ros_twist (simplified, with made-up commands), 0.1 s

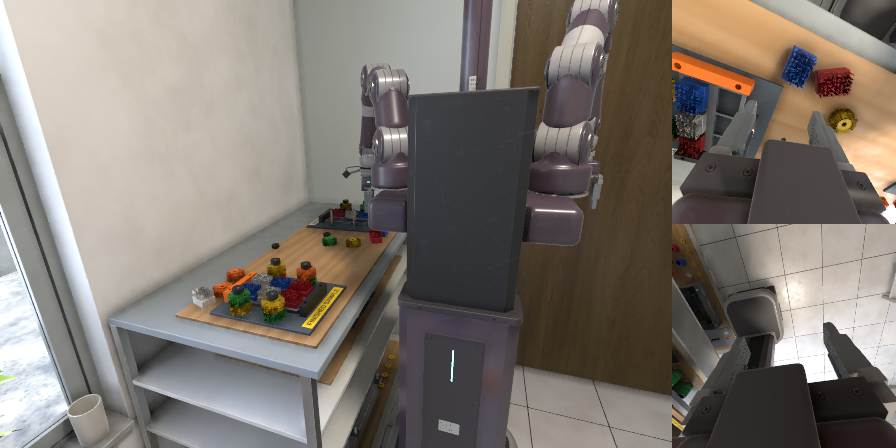R 306 -277 191, 0 0 -100, 0 -100 0, 94. L 394 368 121, 0 1 -100, -98 -20 0, 66. Base. Camera -877 -32 494, 87 38 -31, 38 -92 -5

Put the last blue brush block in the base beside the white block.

right_twist: {linear: {x: 0.000, y: 0.000, z: 0.000}, angular: {x: 0.00, y: 0.00, z: 0.00}}
right_gripper: {position: 0.094}
left_twist: {linear: {x: -0.038, y: -0.134, z: -0.119}, angular: {x: 0.03, y: -0.04, z: 0.29}}
left_gripper: {position: 0.066}
cmd_vel: {linear: {x: 0.000, y: 0.000}, angular: {z: 0.00}}
